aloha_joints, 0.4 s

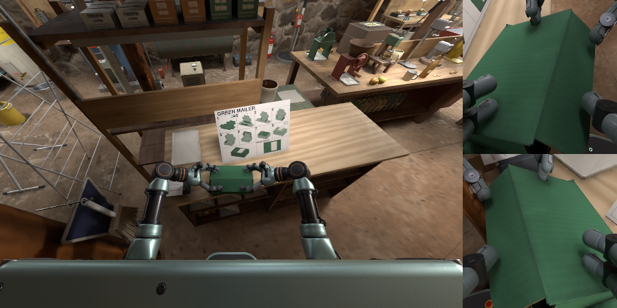R joints 0 3 99 58 -85 18, 459 -62 989, 18 82 -54, 97 -24 -5, 74, tips 0 -46 146, 12 45 147, -12 45 147. L joints 0 4 100 59 -84 18, 458 65 988, 18 -82 -54, -97 -24 5, 74, tips 0 46 145, 12 -45 147, -12 -45 147. Torso joints 865. Base. Head 0 53. Camera 126 0 1619, 60 0 -80, 0 -100 0
[-0.004, 0.063, 1.737, 1.027, -1.472, 0.317, 0.58, 0.000, 0.046, 0.145, 0.012, -0.045, 0.147, -0.012, -0.045, 0.147, 0.000, 0.055, 1.736, 1.021, -1.476, 0.321, 0.58, 0.000, -0.046, 0.146, 0.012, 0.045, 0.147, -0.012, 0.045, 0.147, 0.865, 0.000, 0.000, 0.000, 0.000, 0.926]

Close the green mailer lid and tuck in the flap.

[-0.015, 0.059, 1.744, 1.025, -1.451, 0.317, 0.57, 0.000, 0.046, 0.145, 0.012, -0.045, 0.147, -0.012, -0.042, 0.147, -0.012, 0.053, 1.742, 1.022, -1.457, 0.315, 0.59, 0.000, -0.046, 0.146, 0.012, 0.045, 0.147, -0.012, 0.045, 0.147, 0.865, 0.000, 0.000, 0.000, -0.001, 0.926]
